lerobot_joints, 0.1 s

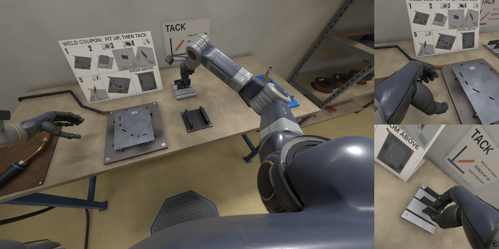R joints 32 78 -67 73 50 -78 35, 654 -182 100, 0 0 -100, 100 0 0, 0, tips 15 40 124, 24 54 125, 6 54 125, -10 42 56, -22 42 51. L joints 84 68 -74 98 94 -63 20, 490 302 105, 2 -60 -80, -100 -4 0, 64, tips 15 -7 124, 21 -86 126, 4 -86 125, -12 -87 122, -27 -89 109. Torso joints 523. Base. Camera 103 -21 510, 56 -17 -81, -29 -96 0
{"right_j1.pos": 31.5, "right_j2.pos": 78.1, "right_j3.pos": -66.6, "right_j4.pos": 73.0, "right_j5.pos": 49.5, "right_j6.pos": -77.6, "right_j7.pos": 34.8, "right_grip.pos": 0, "right_thumb_x.pos": 15.2, "right_thumb_y.pos": 40.0, "right_thumb_z.pos": 124.1, "right_index_x.pos": 23.8, "right_index_y.pos": 53.8, "right_index_z.pos": 125.4, "right_middle_x.pos": 5.9, "right_middle_y.pos": 54.2, "right_middle_z.pos": 124.9, "right_ring_x.pos": -10.2, "right_ring_y.pos": 42.1, "right_ring_z.pos": 56.2, "right_little_x.pos": -21.9, "right_little_y.pos": 41.6, "right_little_z.pos": 51.3, "left_j1.pos": 84.2, "left_j2.pos": 68.3, "left_j3.pos": -73.8, "left_j4.pos": 97.8, "left_j5.pos": 94.4, "left_j6.pos": -63.5, "left_j7.pos": 20.3, "left_grip.pos": 67, "left_thumb_x.pos": 15.0, "left_thumb_y.pos": -7.1, "left_thumb_z.pos": 124.3, "left_index_x.pos": 20.8, "left_index_y.pos": -86.4, "left_index_z.pos": 125.7, "left_middle_x.pos": 3.9, "left_middle_y.pos": -86.3, "left_middle_z.pos": 125.3, "left_ring_x.pos": -12.3, "left_ring_y.pos": -87.2, "left_ring_z.pos": 121.7, "left_little_x.pos": -27.4, "left_little_y.pos": -88.6, "left_little_z.pos": 109.2, "t1.pos": 523.0, "forward.pos": 0.0, "left.pos": 0.0, "turn_left.pos": 0.0}

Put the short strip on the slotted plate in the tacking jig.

{"right_j1.pos": 31.4, "right_j2.pos": 77.8, "right_j3.pos": -66.8, "right_j4.pos": 74.5, "right_j5.pos": 49.0, "right_j6.pos": -78.3, "right_j7.pos": 36.1, "right_grip.pos": 0, "right_thumb_x.pos": 17.2, "right_thumb_y.pos": 55.8, "right_thumb_z.pos": 117.7, "right_index_x.pos": 21.7, "right_index_y.pos": 44.9, "right_index_z.pos": 121.9, "right_middle_x.pos": 5.5, "right_middle_y.pos": 48.0, "right_middle_z.pos": 122.1, "right_ring_x.pos": -10.3, "right_ring_y.pos": 42.3, "right_ring_z.pos": 56.2, "right_little_x.pos": -21.5, "right_little_y.pos": 41.7, "right_little_z.pos": 51.1, "left_j1.pos": 84.3, "left_j2.pos": 68.3, "left_j3.pos": -73.8, "left_j4.pos": 97.8, "left_j5.pos": 94.4, "left_j6.pos": -63.5, "left_j7.pos": 20.3, "left_grip.pos": 67, "left_thumb_x.pos": 15.7, "left_thumb_y.pos": -6.8, "left_thumb_z.pos": 124.3, "left_index_x.pos": 20.7, "left_index_y.pos": -86.2, "left_index_z.pos": 125.7, "left_middle_x.pos": 3.8, "left_middle_y.pos": -85.7, "left_middle_z.pos": 125.4, "left_ring_x.pos": -12.9, "left_ring_y.pos": -86.7, "left_ring_z.pos": 121.1, "left_little_x.pos": -27.6, "left_little_y.pos": -88.0, "left_little_z.pos": 109.4, "t1.pos": 523.0, "forward.pos": 0.0, "left.pos": 0.0, "turn_left.pos": 0.0}
